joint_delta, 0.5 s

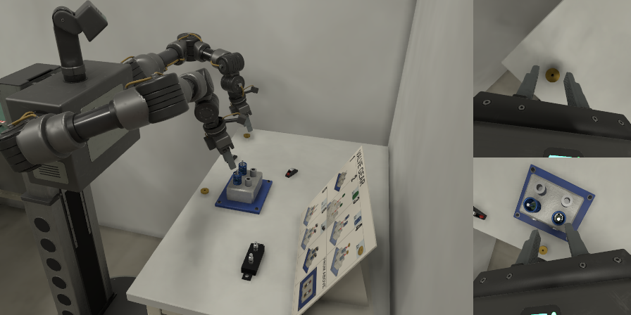R joints 112 -10 -100 95 -67 3 -20, 475 124 142, 26 20 -95, 61 -79 0, 43. L joints 124 84 -128 117 -78 -16 -23, 406 573 50, 25 18 -95, 59 -81 0, 44. Torso joints 723. Base. Camera 848 -981 830, -26 83 -50, 95 30 0

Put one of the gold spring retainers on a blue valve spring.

R457514488600553438397500 L500501500500500500500500 B500500500
